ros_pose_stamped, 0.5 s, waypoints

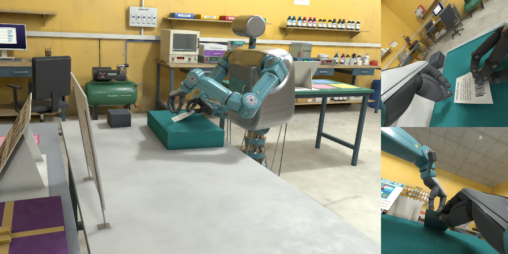R 467 108 126, 86 35 -36, 46 -25 85, 0, tips 16 41 124, 22 51 126, 5 55 125. L 552 125 133, 4 -6 -100, -55 83 -7, 4, tips 15 -37 125, 21 -56 125, 4 -57 125. Base. Camera 1167 1865 568, -36 -89 -27, -93 36 5
right_pose: {position: {x: 0.4669, y: 0.1080, z: 0.1256}, orientation: {x: 0.593, y: 0.575, z: 0.522, w: 0.213}}
right_gripper: {position: 0.0000}
right_thumb: {thumb_x: 0.0155, thumb_y: 0.0413, thumb_z: 0.1242}
right_index: {index_x: 0.0215, index_y: 0.0509, index_z: 0.1258}
right_middle: {middle_x: 0.0045, middle_y: 0.0549, middle_z: 0.1251}
left_pose: {position: {x: 0.5524, y: 0.1253, z: 0.1327}, orientation: {x: -0.287, y: 0.957, z: -0.032, w: 0.010}}
left_gripper: {position: 0.0043}
left_thumb: {thumb_x: 0.0146, thumb_y: -0.0370, thumb_z: 0.1247}
left_index: {index_x: 0.0211, index_y: -0.0562, index_z: 0.1252}
left_middle: {middle_x: 0.0041, middle_y: -0.0566, middle_z: 0.1254}
base: {forward: 0.0000, left: 0.0000, turn_left: 0.000}

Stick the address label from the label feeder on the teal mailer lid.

right_pose: {position: {x: 0.4657, y: 0.1083, z: 0.1207}, orientation: {x: 0.591, y: 0.573, z: 0.526, w: 0.214}}
right_gripper: {position: 0.0002}
right_thumb: {thumb_x: 0.0182, thumb_y: 0.0513, thumb_z: 0.1210}
right_index: {index_x: 0.0203, index_y: 0.0421, index_z: 0.1225}
right_middle: {middle_x: 0.0046, middle_y: 0.0526, middle_z: 0.1240}
left_pose: {position: {x: 0.5455, y: 0.1074, z: 0.1098}, orientation: {x: -0.281, y: 0.959, z: -0.036, w: 0.011}}
left_gripper: {position: 0.0047}
left_thumb: {thumb_x: 0.0147, thumb_y: -0.0369, thumb_z: 0.1247}
left_index: {index_x: 0.0211, index_y: -0.0568, index_z: 0.1253}
left_middle: {middle_x: 0.0041, middle_y: -0.0568, middle_z: 0.1255}
